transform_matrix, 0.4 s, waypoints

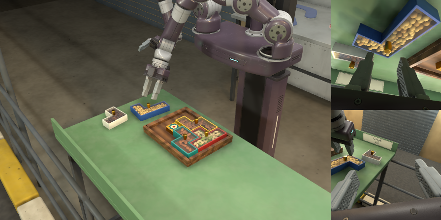R 289 -329 157, 94 32 -7, 32 -85 41, 94. L 443 -124 84, 55 15 -82, -26 97 0, 41. Base. Camera 1138 909 818, -50 -67 -55, -79 62 -3
right matrix: -0.072 0.321 0.944 0.289 0.407 -0.855 0.322 -0.329 0.910 0.408 -0.069 0.157; gripper: 0.094
left matrix: -0.793 -0.259 0.552 0.443 -0.213 0.966 0.148 -0.124 -0.571 -0.001 -0.821 0.084; gripper: 0.041
base: 0.000 0.000 0.000

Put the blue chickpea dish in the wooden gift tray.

right matrix: -0.072 0.321 0.944 0.290 0.408 -0.854 0.321 -0.329 0.910 0.409 -0.069 0.157
left matrix: -0.792 -0.259 0.552 0.453 -0.213 0.966 0.148 -0.121 -0.572 -0.001 -0.820 0.065; gripper: 0.037
base: 0.001 0.001 0.000
